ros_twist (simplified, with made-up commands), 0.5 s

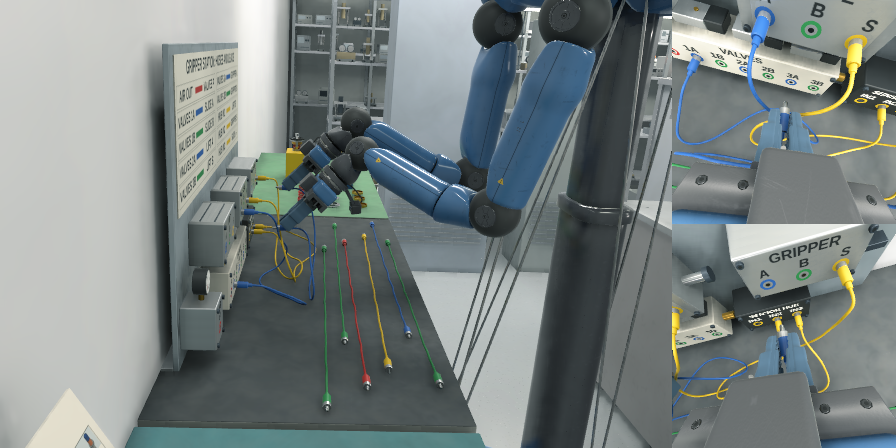R 554 -215 186, 70 -6 -71, -8 -100 0, 11. L 549 -27 142, 71 6 -71, 8 -100 0, 11. Base. Camera 509 1245 529, -5 -96 -29, -100 4 5

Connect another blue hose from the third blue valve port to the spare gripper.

right_twist: {linear: {x: 0.071, y: 0.003, z: 0.003}, angular: {x: 0.00, y: 0.00, z: 0.13}}
right_gripper: {position: 0.000}
left_twist: {linear: {x: 0.059, y: -0.004, z: -0.038}, angular: {x: 0.00, y: 0.01, z: -0.14}}
left_gripper: {position: 0.000}
cmd_vel: {linear: {x: 0.000, y: 0.000}, angular: {z: 0.000}}
